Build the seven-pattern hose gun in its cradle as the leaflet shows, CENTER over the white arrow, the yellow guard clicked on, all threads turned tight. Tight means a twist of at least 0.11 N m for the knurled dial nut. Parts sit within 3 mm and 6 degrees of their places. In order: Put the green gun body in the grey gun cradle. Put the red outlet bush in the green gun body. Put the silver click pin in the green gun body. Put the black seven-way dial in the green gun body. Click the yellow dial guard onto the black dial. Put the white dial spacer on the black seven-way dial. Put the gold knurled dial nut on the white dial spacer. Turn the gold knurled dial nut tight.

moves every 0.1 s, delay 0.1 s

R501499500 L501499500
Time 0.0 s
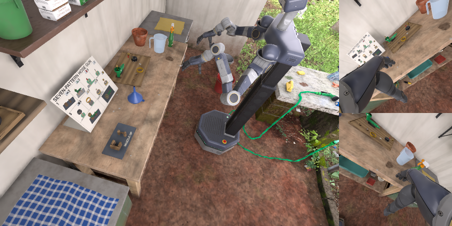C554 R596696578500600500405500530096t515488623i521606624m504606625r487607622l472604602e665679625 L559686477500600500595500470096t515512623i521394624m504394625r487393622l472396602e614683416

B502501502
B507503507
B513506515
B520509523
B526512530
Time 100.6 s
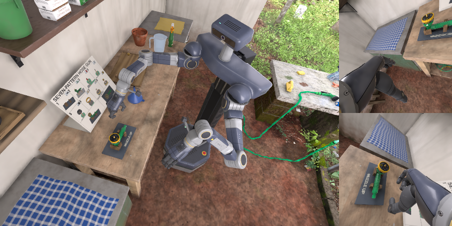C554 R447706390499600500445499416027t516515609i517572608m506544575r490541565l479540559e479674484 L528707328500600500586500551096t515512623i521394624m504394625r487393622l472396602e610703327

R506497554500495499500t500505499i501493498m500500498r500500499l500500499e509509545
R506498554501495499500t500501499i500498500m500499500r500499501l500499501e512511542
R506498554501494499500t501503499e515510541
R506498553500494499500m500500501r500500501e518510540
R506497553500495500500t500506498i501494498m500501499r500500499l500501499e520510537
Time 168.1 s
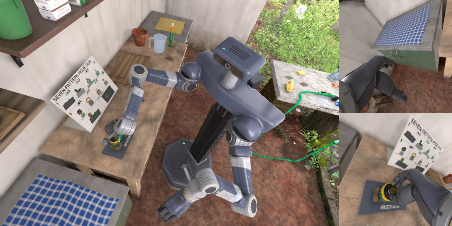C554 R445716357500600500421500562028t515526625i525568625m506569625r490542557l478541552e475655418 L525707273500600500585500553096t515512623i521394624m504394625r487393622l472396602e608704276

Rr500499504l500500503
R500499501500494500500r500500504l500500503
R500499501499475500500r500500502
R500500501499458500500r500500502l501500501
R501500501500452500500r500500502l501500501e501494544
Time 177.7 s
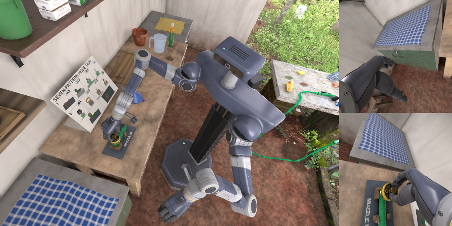C554 R445716356500600500432500427019t515529624i524564625m506562625r490540566l479539559e477655454 L525707273500600500585500553096t515512623i521394624m504394625r487393622l472396602e608704276

Rt500499500i500496500m500495500
Ri500496501m500499500
Ri500498500
Rt500510498i499497499m500495498r500500499l500500499
Rt501517495i498494497m500492496r500500497l500500497
Rl501500497
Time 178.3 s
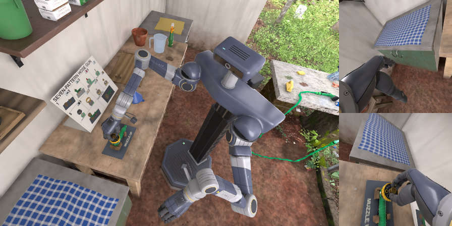C554 R445716356500600500432500427015t515529624i524560625m506559626r490540566l478539559e477655454 L525707273500600500585500553096t515512623i521394624m504394625r487393622l472396602e608704276

Rt501515496i499493498m499492497r500500497
Rr500500497l501501498
Rl501501498
Rr500500497l500500498
Rl500500498
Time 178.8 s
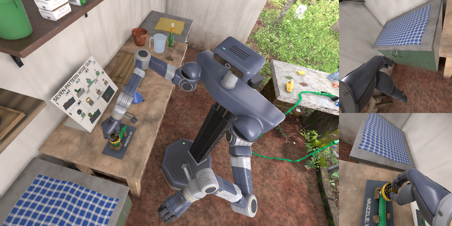C554 R445716356500600500432500427012t515531624i524560625m506558625r490540561l479540555e477655454 L525707273500600500585500553096t515512623i521394624m504394625r487393622l472396602e608704276

Rr500501497l500500498
R501500501500509500500e499493493
R501500501500522499500r500501498l500501498
R501500501500530499500e494500481
R500500501500532500500
R500500501500533500500t505515495i498493497m500491495r499501499l500501499
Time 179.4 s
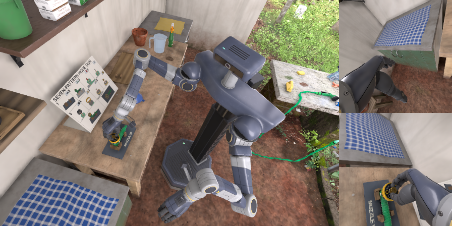C554 R445716356500600500414500448012t513532624i524560625m506558626r490541557l478541551e476653449 L525707273500600500585500553096t515512623i521394624m504394625r487393622l472396602e608704276

R501499502500533500500t507517495i498493497m500489495
R501499501501532500500t507519493i498491496r499502499
R501499500501532500500t508519494i497489496e497497466
R501499501500533500500r500501500
R501499501500533500500t510519494e500497466
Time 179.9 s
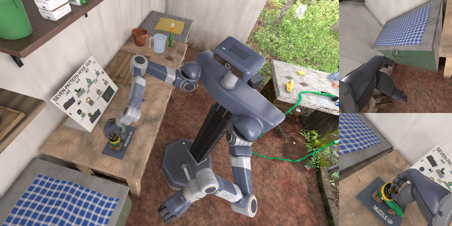C554 R445716357500600500400500507009t510534623i525560625m506555624r490543556l478542551e474652433 L525707273500600500585500553096t515512623i521394624m504394625r487393622l472396602e608704276

R501500501500532500500i498486495m500496498
R501500501500532500500e502502468
R501500501500524500500t506518493i498488496m500497499
R501499499500510500500
Rt505516494i498489497
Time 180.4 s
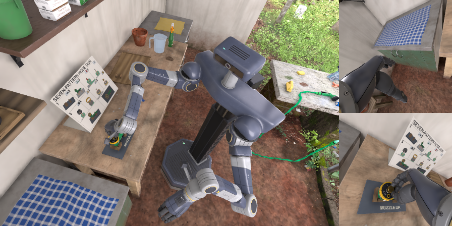C554 R445716358500600500420500560000t512539622i524559625m506549622r490543556l478542550e475652418 L525707273500600500585500553096t515512623i521394624m504394625r487393622l472396602e608704276

hold
Rt505516494m499496498
Rt505512496i498492497m499499499r500499501l500499501
Rt504499500i499501499m500509502r500498503
Rt503486502i500510500m501517503r500499505l501498504
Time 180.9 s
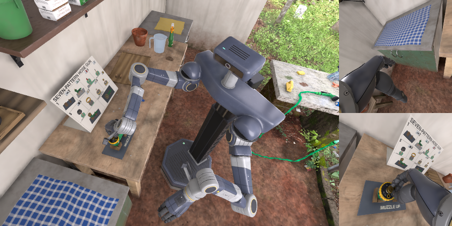C554 R445716358500600500422499562000t512540622i524558625m506550622r490543557l478541551e475653418 L525707274500600500585500553096t515512623i521394624m504394625r487393622l472396602e608704276

Rt503482502i500512500m501518502r500498508l501498507
Rt504482502i500511500m500513501
Rt501491500i499505500r500499504
Rt500498500r500500502l500500502
Rt500501500
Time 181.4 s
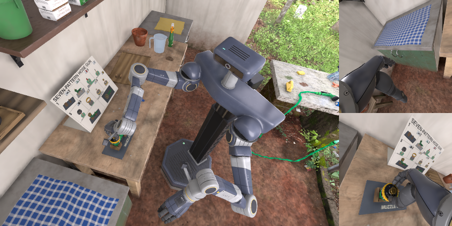C554 R445716357500600500421500561035t515521624i524572625m506571625r490540565l479539558e475653417 L525707273500600500585500553096t515512623i521394624m504394625r487393622l472396602e608704276

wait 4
R500500501
hold
hold
R500499501500497500500
R500499501500481500500
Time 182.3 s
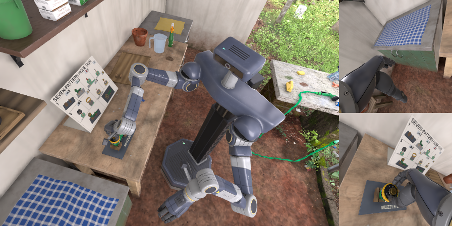C554 R445716357500600500421500561034t515522624i523572625m506571625r490540566l478539559e475653417 L525707273500600500585500553096t515512623i521394624m504394625r487393622l472396602e608704276

R500499501500464500500
R501499502500456500500e500494540
R501500501499455500500
R501500501499455500500e504500544
R501499500500458500500
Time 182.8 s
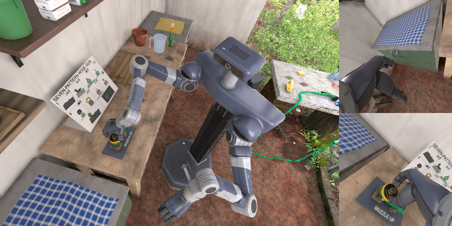C554 R445716357500600500400500503034t515522624i523572625m506571625r490540566l478539559e475651434 L525707273500600500585500553096t515512623i521394624m504394625r487393622l472396602e608704276

R501499500500474500500
R501500501499491500500
hold
Rt500504500i500496500m500496500
hold
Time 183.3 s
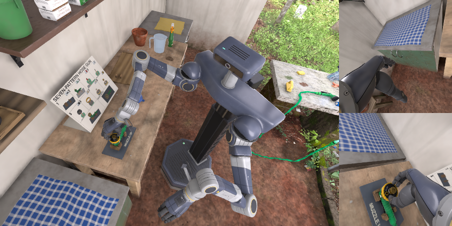C554 R445716357500600500407500462034t515522624i523572625m506571625r490540566l478539559e476652445 L525707273500600500585500553096t515512623i521394624m504394625r487393622l472396602e608704276

Rt500504500i500496500m500495500
Rt500504500i500496500m500495500
Ri500496500m500495500
Rt499504500i500496500m500495500
Rt499504500i500496500m500495500
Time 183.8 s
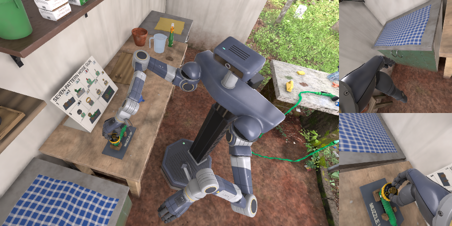C554 R445716357500600500407500463021t516528624i523565625m506564625r490540566l478539559e476652445 L525707273500600500585500553096t515512623i521394624m504394625r487393622l472396602e608704276

Rt500504500i500495500m500495500
Rt500499500i500495500m500495500
Rt500501500i500499500m500499500
Rt501510497i500497499m500497498r500500499l501500499
Rt502519494i499494497m500494496r500500497l501500497
